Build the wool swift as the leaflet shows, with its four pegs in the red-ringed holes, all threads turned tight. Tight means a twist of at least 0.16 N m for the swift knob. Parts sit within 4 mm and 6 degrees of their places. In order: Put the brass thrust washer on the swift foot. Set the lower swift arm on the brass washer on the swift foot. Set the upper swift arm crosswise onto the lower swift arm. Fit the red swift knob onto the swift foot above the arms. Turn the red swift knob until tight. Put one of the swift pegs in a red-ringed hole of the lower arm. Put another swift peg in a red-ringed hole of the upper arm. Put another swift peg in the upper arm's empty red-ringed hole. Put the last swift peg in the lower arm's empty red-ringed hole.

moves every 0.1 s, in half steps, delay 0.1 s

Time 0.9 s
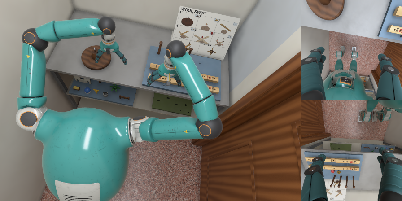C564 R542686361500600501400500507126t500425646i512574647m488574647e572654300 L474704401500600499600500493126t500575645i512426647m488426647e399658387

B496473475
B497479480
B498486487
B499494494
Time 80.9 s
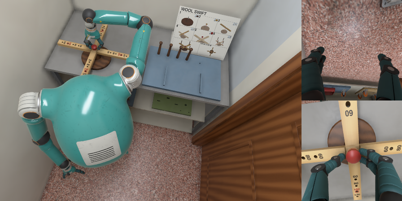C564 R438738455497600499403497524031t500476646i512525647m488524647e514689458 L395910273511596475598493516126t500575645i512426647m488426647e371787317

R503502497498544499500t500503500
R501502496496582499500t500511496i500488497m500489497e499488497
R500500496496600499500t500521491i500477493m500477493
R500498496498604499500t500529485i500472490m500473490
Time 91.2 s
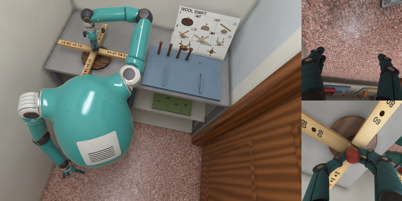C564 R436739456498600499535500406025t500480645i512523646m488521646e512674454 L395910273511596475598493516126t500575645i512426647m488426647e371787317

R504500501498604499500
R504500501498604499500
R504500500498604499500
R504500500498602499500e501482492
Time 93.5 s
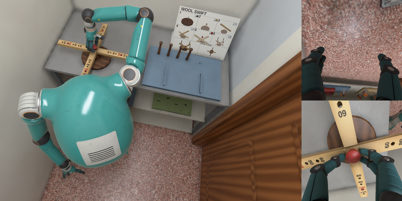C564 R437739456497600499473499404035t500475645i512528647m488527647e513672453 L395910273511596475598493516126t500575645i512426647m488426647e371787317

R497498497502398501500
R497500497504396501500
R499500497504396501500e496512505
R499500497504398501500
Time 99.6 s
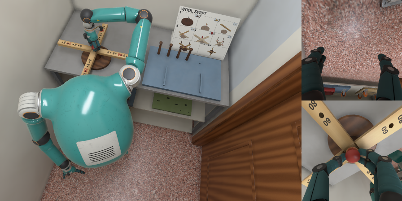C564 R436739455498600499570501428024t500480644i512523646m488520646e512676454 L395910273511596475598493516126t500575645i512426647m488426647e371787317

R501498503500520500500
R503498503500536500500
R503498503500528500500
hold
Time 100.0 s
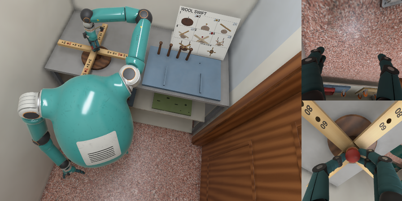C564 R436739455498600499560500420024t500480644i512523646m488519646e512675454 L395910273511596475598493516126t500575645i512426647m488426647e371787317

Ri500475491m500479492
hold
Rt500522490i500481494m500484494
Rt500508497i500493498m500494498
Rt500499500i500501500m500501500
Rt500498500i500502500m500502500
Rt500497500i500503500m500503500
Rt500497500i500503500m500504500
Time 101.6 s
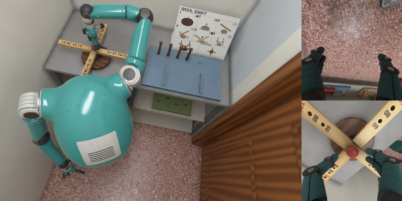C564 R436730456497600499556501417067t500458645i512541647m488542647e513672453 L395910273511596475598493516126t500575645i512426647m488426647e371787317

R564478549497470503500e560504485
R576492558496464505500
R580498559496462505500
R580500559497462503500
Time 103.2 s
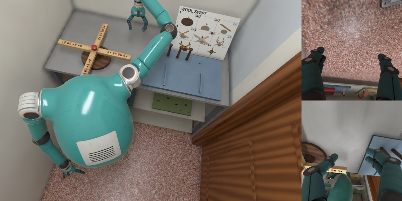C564 R507725489500598479600501507068t500457646i512542646m488542647e547682440 L395910273511596475598493516126t500575645i512426647m488426647e371787317

R583544475494462498500
R580550471494462498500
R575552467494464498500
R566550468495466496500
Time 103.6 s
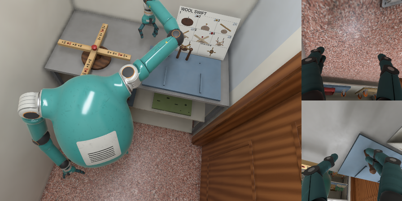C564 R526734483508597476594501535068t500457646i512542646m488542647e557684432 L395910273511596475598493516126t500575645i512426647m488426647e371787317

R558544473495470496500
R544532481496478499500
R529522486498486499500
R514512493
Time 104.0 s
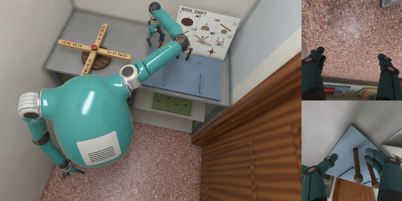C564 R539744478516596475584500554068t500457646i512542646m488542647e562685425 L395910273511596475598493516126t500575645i512426647m488426647e371787317

R505504498498498499500
hold
hold
hold
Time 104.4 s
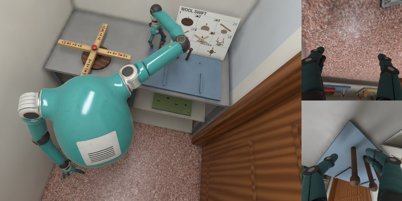C564 R541745477517595475582501557068t500457646i512542646m488542647e563685424 L395910273511596475598493516126t500575645i512426647m488426647e371787317

R507510494501500498500t500508500i500492500m500492500
R513520490t500512500i500488500m500488500
R514518486t500512500i500488500m500488500
R513512484t500512500i500488500m500488500
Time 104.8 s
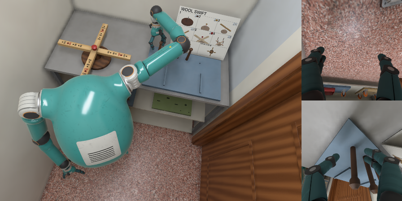C564 R543747475518595475582500557056t500463646i512536647m488536647e564685423 L395910273511596475598493516126t500575645i512426647m488426647e371787317

R511510483t500513500i500488500m500488500
R510508485t500513500i500488500m500488500
R506504491t500513500i500488500m500488500
Rt500505498i500497499m500497499
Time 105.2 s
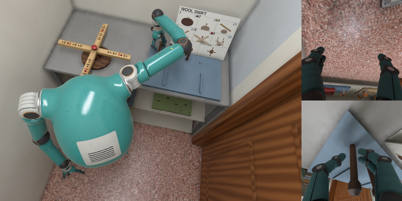C564 R545750472518595475582500557026t500478646i512521647m488522647e566685419 L395910273511596475598493516126t500575645i512426647m488426647e371787317

Rt500514494i500489496m500489496
Rt500501500i500498500m500497500
Rt500511497i500492498m500491498
Rt500520490i500485494m500484493
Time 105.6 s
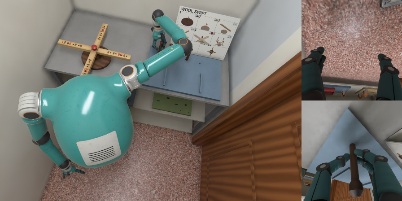C564 R545750472518595475582500557009t500488644i512513645m488515646e566685419 L395910273511596475598493516126t500575645i512426647m488426647e371787317

Rt500527484i500480491m500479490
Rt500523487i500482492m500481491
R500490500t500521488m500482492
R501478498t500520490
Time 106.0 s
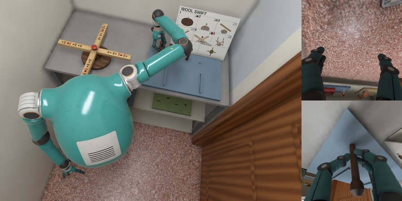C564 R545750472518595475582499557006t500490644i512513646m488513646e566685419 L395910273511596475598493516126t500575645i512426647m488426647e371787317

R501472498t500519490i500483493m500483493
R500472500t500518490i500484493
R500474500t500517491m500484493
R500476500t500516492i500486494
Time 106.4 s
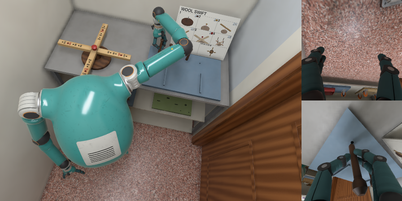C564 R546745472518595475582500557006t500490644i512512646m488514646e566684418 L395910273511596475598493516126t500575645i512426647m488426647e371787317

R500484500
Rt500515493m500485494
hold
Ri500487495
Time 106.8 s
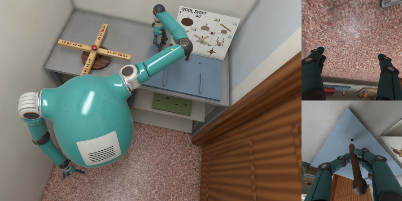C564 R546741472518595475582500557006t500490644i512512646m488514646e566684418 L395910273511596475598493516126t500575645i512426647m488426647e371787317

R497498501t500514493i500488495m500486494
R479488505500508500500
R458474509501518498500t500513494m500487495
R437460514503524499500
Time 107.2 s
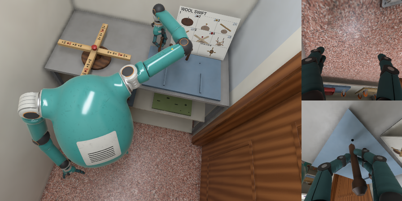C564 R544740472517595475583500555006t500490644i512512646m488514646e566684419 L395910273511596475598493516126t500575645i512426647m488426647e371787317

R422450517503530499500
R414446517503534499500i500489495e463486545
R410448516501534498500e457484548
R408448515503534499500
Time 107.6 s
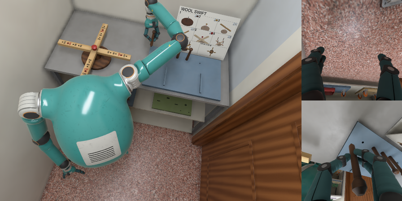C564 R527730475512596473593498536006t500490644i512512646m488514646e559683428 L395910273511596475598493516126t500575645i512426647m488426647e371787317

R406458514502536501500
R402462515502536501500
R399470512501536498500
R396480508501536498500
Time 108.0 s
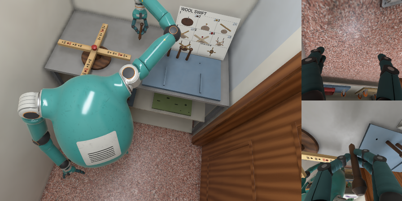C564 R506720479505596472599497510006t500490644i512512646m488514646e549681438 L395910273511596475598493516126t500575645i512426647m488426647e371787317

R395488506501536498500
R395494506503534499500e443486531
R394498501503534499500t500512495
R394500497501536498500
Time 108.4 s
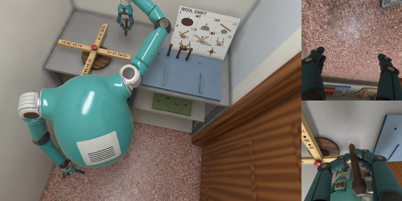C564 R483717480500596473599496484006t500490644i512512646m488514646e536678447 L395910273511596475598493516126t500575645i512426647m488426647e371787317

R395500495501536498500
R393500494503536499500
R394500490503534499500i500490496m500489495
R394502486501534498500t500511495e432486514
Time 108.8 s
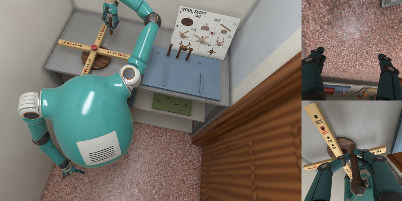C564 R459717479495597475591494458006t500490644i512512646m488514646e522677452 L395910273511596475598493516126t500575645i512426647m488426647e371787317

R394502484500536500500i500491496m500489496
R395504482500536500500
R396508480501534498500
R397508479501534498500
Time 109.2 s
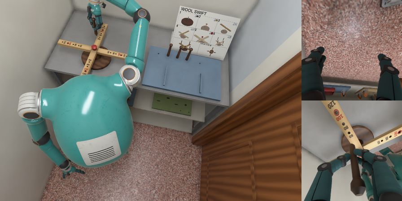C564 R436718476489597477576493436006t500490644i512512646m488514646e507675455 L395910273511596475598493516126t500575645i512426647m488426647e371787317

R398510475501536498500
R399514473501536498500
R400516471501534498500t500510496e427494488
R408516472500532500500e428492487
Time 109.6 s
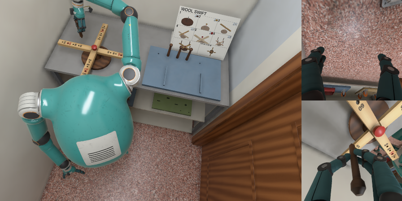C564 R413720471486597480557492418006t500490644i512512646m488514646e490674455 L395910273511596475598493516126t500575645i512426647m488426647e371787317

R419512477500528500500i500491497
R440510483500522500500
R459508488500514500500
R481508495t500510496i500493497m500491496
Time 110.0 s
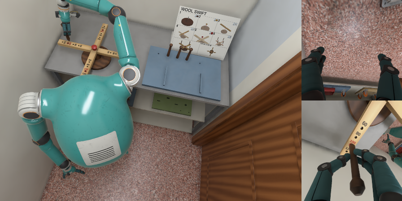C564 R395723466483597484538491408006t500489644i512512646m488514646e476673452 L395910273511596475598493516126t500575645i512426647m488426647e371787317

R494508498500502500500t500509496
R500506500t500508496i500494497m500492497
R500504500
hold
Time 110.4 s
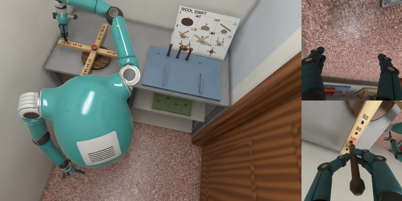C564 R392724465483597484535491407007t500489644i512512646m488514646e473674451 L395910273511596475598493516126t500575645i512426647m488426647e371787317

R500502500t500510496i500492497m500490496
Rt500512495i500491497m500489496
Rt500512494i500490496m500488495
hold
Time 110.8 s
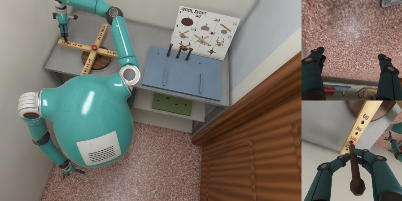C564 R392725465483597484535491407006t500489644i512512646m488514646e473674451 L395910273511596475598493516126t500575645i512426647m488426647e371787317

Rt500511495i500491496m500489495
hold
hold
R505504498502500501500
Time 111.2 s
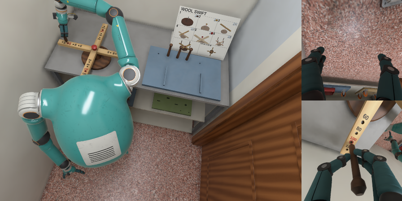C564 R392725465483597484535491407006t500490644i512512646m488514646e473674451 L395910273511596475598493516126t500575645i512426647m488426647e371787317

R508510497506500502500
R507512498
R503512499
R500514500
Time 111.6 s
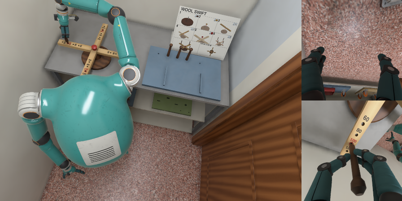C564 R394726464482597486535494407006t500490644i512512646m488514646e476674452 L395910273511596475598493516126t500575645i512426647m488426647e371787317

R500514500
R500516500
R500518500
R500514500
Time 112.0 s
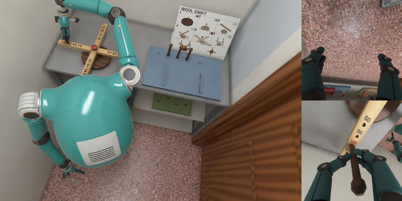C564 R394730464482597486535494407006t500490644i512512646m488514646e476675453 L395910273511596475598493516126t500575645i512426647m488426647e371787317

hold
hold
hold
Rt500506498i500495498m500494498
R500500500500502500500t500499500i500499500m500499500
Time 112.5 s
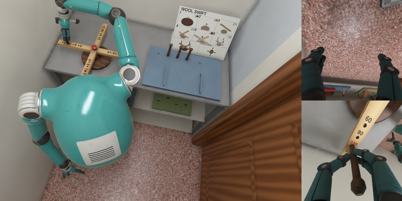C564 R394731464482597486535493407006t500490644i512512646m488514646e476676453 L395910273511596475598493516126t500575645i512426647m488426647e371787317

Rt500499500i500502500m500501500
Rt500498500i500503500m500503500
Rt500497500i500504500m500504500
Rt500490500i500509500m500508500
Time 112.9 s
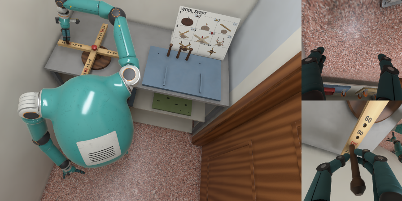C564 R394731464482597487534493406011t500487645i512514646m488516646e476676453 L395910273511596475598493516126t500575645i512426647m488426647e371787317

R504498501t500482500i500517500m500516500
R509494504t500476500i500523500m500522500
R520488508500498500500t500479500i500520500m500518500
R532484511i500512500
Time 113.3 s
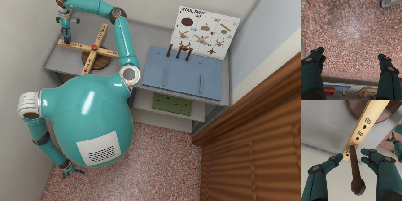C564 R395730465482597487535494406050t500466645i512533646m488534647e477676453 L395910273511596475598493516126t500575645i512426647m488426647e371787317

R548478515500494500500m500505500
R565476521500488500500
R581482523500478500500
R593492522500468500500
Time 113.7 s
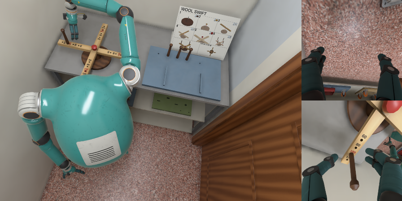C564 R407726469483597486541494409067t500457645i512541646m488541647e486674454 L395910273511596475598493516126t500575645i512426647m488426647e371787317

R597496521499464502500
R598498519499462502500
R598500519499462502500e572506496
R598500519499462502500e568502492
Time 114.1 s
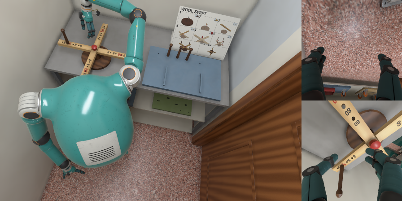C564 R428725473486597481565495424067t500457645i512541646m488542647e503676456 L395910273511596475598493516126t500575645i512426647m488426647e371787317

R598500519500462500500
R598500519500462500500
R598500519497462501500
R598500519497462501500
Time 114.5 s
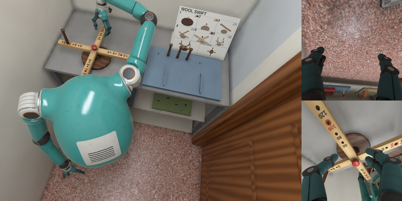C564 R450725477490597478583496445067t500457645i512541646m488542647e518678454 L395910273511596475598493516126t500575645i512426647m488426647e371786317

R598500519499462502500
R598500517500462500500
R598500513500462500500
R599500511497462501500e546500475
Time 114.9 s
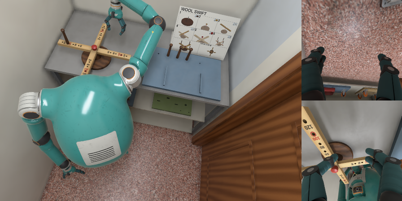C564 R472725481496597475596496471067t500457645i512541646m488542647e530680450 L395910273511596475598493516126t500575645i512426647m488426647e371786317

R600500507497462501500
R599498505500462500500
R599500500500462500500
R598502496498462499500
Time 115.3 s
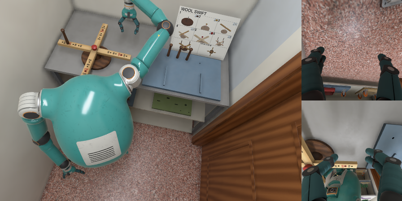C564 R494725482503596474600497499067t500457645i512541646m488542647e541681444 L395910273511596475598493516126t500575645i512426647m488426647e371787317

R599506494498462499500
R598512491497462501500
R595520488497462501500
R594526486498460499500
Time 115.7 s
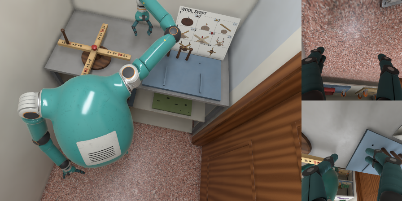C564 R516727481509596474596498528067t500457645i512541646m488542647e551682437 L395910273511596475598493516126t500575645i512426647m488426647e371787317

R592532485498460499500
R590538484498462499500
R589542481498462499500
R587544481498462499500
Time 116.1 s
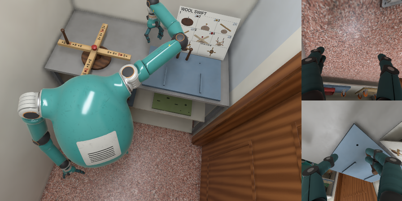C564 R537734477517596476584499554067t500457645i512541646m488542647e561684427 L395910273511596475598493516126t500575645i512426647m488426647e371787317

R578542481498466499500
R569536484498470499500
R552528488500476500500
R535520492500484500500
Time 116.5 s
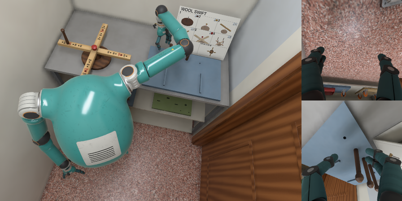C564 R554743474523595479568499573067t500457645i512541646m488542647e567684417 L395910273511596475598493516126t500575645i512426647m488426647e371787317

R516510498
R504502500500498500500
hold
hold
hold
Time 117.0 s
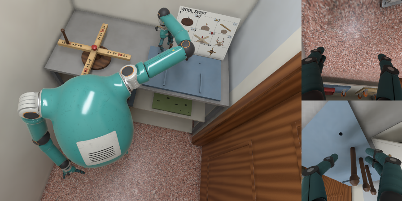C564 R557745473524595481564500577067t500457645i512541646m488542647e568683414 L395910273511596475598493516126t500575645i512426647m488426647e371787317

R509512495t500509500i500491500m500492500
R516522487t500512500i500488500m500488500
R519522484t500512500i500488500m500488500
R519514486t500511500i500488500m500488500
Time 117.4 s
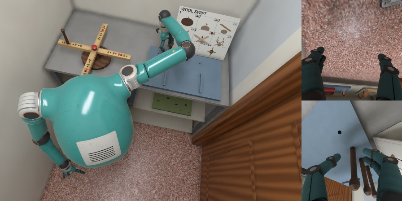C564 R559748471524595481564500577050t500466645i512533646m488534647e569683413 L395910273511596475598493516126t500575645i512426647m488426647e371787317

R516510487t500511500i500488500m500488500e508506486
R513508488t500511500i500489500m500488500
R509504493t500511500i500488500m500488500
Rt500502500i500498500m500498500
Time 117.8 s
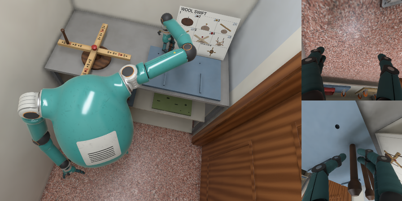C564 R563750468524595481564499577023t500479645i512520646m488520647e570684409 L395910273511596475598493516126t500575645i512426647m488426647e371787317

Rt500511496i500491497m500490497
Rt500504501i500496500m500496500
Rt500502501
Rt500503499i500497499m500496499
